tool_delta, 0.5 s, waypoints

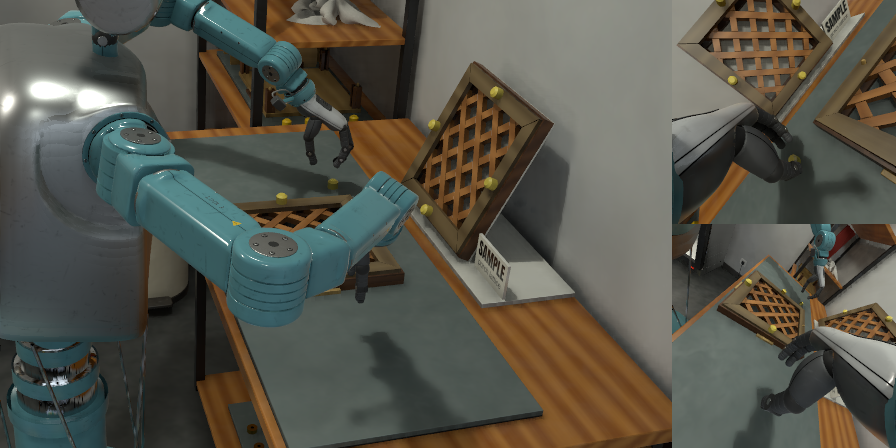R 99 830 1331, 0 100 0, -5 0 100, 60, tips 15 9 124, 24 84 125, 6 84 125. L 45 876 1867, -1 100 -1, -100 -1 -5, 32, tips 15 -23 125, 24 -70 125, 6 -70 126. Base. Camera 965, 4 48 88, 100 -8 0

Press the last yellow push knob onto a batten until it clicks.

R500500500500500500501t500500500i500500500m500500500 L472478529501499500501t500500500i500499500m500500500 B500500500
